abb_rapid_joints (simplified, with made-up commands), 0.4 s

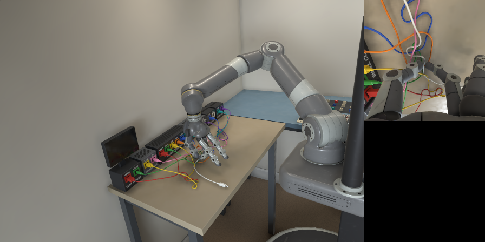R joints 40 56 85 113 -85 88 -141, 515 161 39, 0 0 -100, -100 -2 0, 3, tips 0 -15 175, 30 119 162, 0 12 177, -30 120 161. Torso joints 605. Base. Camera -143 940 653, 63 -67 -40, -76 -64 -13
MoveAbsJ [40.0,55.7,85.2,112.5,-84.5,87.6,-140.7], v10, fine, tool0;
g_MoveTo 3.2;
Set_thumb [0.0,-14.7,175.4];
Set_index [30.3,119.2,161.7];
Set_middle [0.0,11.8,177.3];
Set_ring [-30.3,119.5,161.4];
Set_torso [605.1];
Set_base [0.0,0.0,0.0];

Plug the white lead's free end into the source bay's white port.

MoveAbsJ [41.4,53.3,87.4,111.3,-82.2,89.9,-143.9], v80, fine, tool0;
g_MoveTo 16.7;
Set_thumb [0.0,-20.6,175.7];
Set_index [30.3,124.4,156.4];
Set_middle [0.0,20.1,177.6];
Set_ring [-30.3,124.7,156.8];
Set_base [0.1,0.0,0.0];
